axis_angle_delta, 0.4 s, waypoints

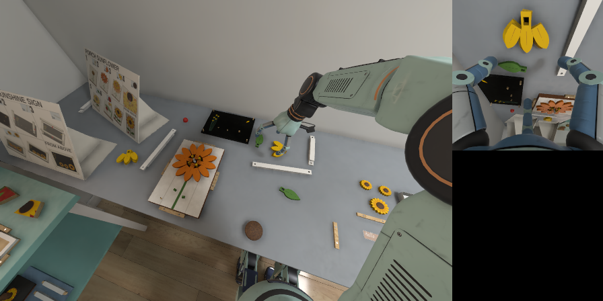R 489 177 83, 1 27 -96, -93 37 9, 109, tips 0 -63 147, 54 31 147, -54 31 147. Base. Camera 59 232 574, 53 18 -83, 32 -95 0

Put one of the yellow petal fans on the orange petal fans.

position: 0.4 -0.9 -2.1; rotation: -0.15 0.99 0.08 1.8; thumb: 0.0 -0.1 0.0; index: 0.0 0.0 0.0; middle: 0.1 0.0 0.0
base: 0.0 0.0 0.0
